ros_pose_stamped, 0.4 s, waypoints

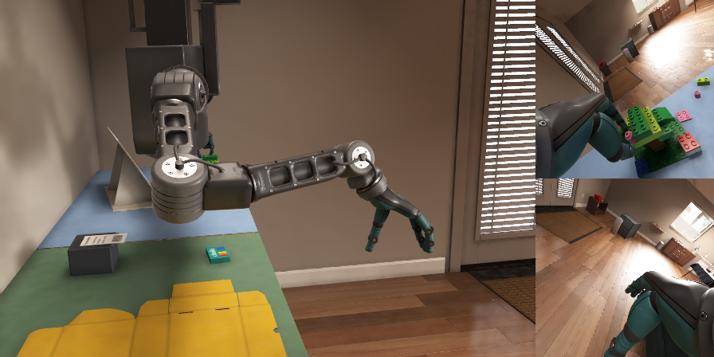R 507 -407 927, 0 0 -100, 100 0 0, 96, tips 15 -12 123, 21 106 124, 4 106 125, -13 107 122. L 13 748 924, 8 -1 -100, -99 -7 -8, 15, tips 15 -25 124, 15 -69 126, 6 -43 72, -10 -40 66. Base. Camera 193 -1439 1334, 4 97 -23, 100 -5 -3
right_pose: {position: {x: 0.5066, y: -0.4065, z: 0.9266}, orientation: {x: 0.707, y: 0.707, z: 0.000, w: 0.000}}
right_gripper: {position: 0.0960}
right_thumb: {thumb_x: 0.0150, thumb_y: -0.0121, thumb_z: 0.1231}
right_index: {index_x: 0.0211, index_y: 0.1057, index_z: 0.1242}
right_middle: {middle_x: 0.0040, middle_y: 0.1063, middle_z: 0.1253}
right_ring: {ring_x: -0.0125, ring_y: 0.1067, ring_z: 0.1216}
left_pose: {position: {x: 0.0129, y: 0.7482, z: 0.9238}, orientation: {x: -0.730, y: 0.682, z: -0.032, w: 0.024}}
left_gripper: {position: 0.0155}
left_thumb: {thumb_x: 0.0148, thumb_y: -0.0251, thumb_z: 0.1243}
left_index: {index_x: 0.0153, index_y: -0.0685, index_z: 0.1259}
left_middle: {middle_x: 0.0064, middle_y: -0.0426, middle_z: 0.0724}
left_ring: {ring_x: -0.0098, ring_y: -0.0398, ring_z: 0.0656}
base: {forward: 0.0000, left: 0.0000, turn_left: 0.000}

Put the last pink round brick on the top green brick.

right_pose: {position: {x: 0.5065, y: -0.4065, z: 0.9265}, orientation: {x: 0.707, y: 0.707, z: 0.000, w: 0.000}}
right_thumb: {thumb_x: 0.0149, thumb_y: -0.0120, thumb_z: 0.1231}
left_pose: {position: {x: 0.0185, y: 0.7453, z: 0.9558}, orientation: {x: -0.729, y: 0.683, z: -0.031, w: 0.023}}
left_gripper: {position: 0.0186}
left_thumb: {thumb_x: 0.0148, thumb_y: -0.0231, thumb_z: 0.1243}
left_index: {index_x: 0.0153, index_y: -0.0705, index_z: 0.1249}
left_middle: {middle_x: 0.0063, middle_y: -0.0435, middle_z: 0.0742}
left_ring: {ring_x: -0.0098, ring_y: -0.0399, ring_z: 0.0658}
